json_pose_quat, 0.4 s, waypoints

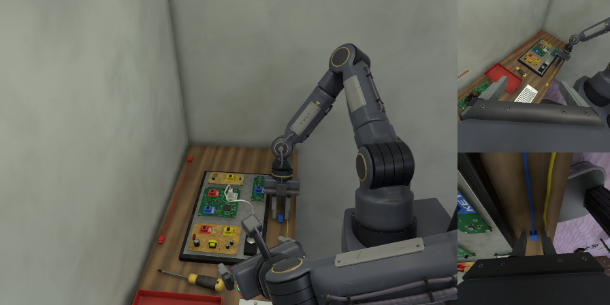R 274 -380 797, 12 43 -89, -96 26 0, 29. L 429 62 1166, 14 -78 -61, -96 -27 13, 110. Base. Camera 496 543 1778, -6 -79 -61, -99 12 -5
{"right": {"position": [0.274, -0.380, 0.797], "rotation": [0.182, -0.591, 0.774, 0.140], "gripper": 0.029}, "left": {"position": [0.429, 0.062, 1.166], "rotation": [0.309, 0.732, -0.520, 0.313], "gripper": 0.110}, "base": [0.000, 0.000, 0.000]}

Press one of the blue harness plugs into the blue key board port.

{"right": {"position": [0.274, -0.380, 0.796], "rotation": [0.185, -0.594, 0.770, 0.142], "gripper": 0.000}}
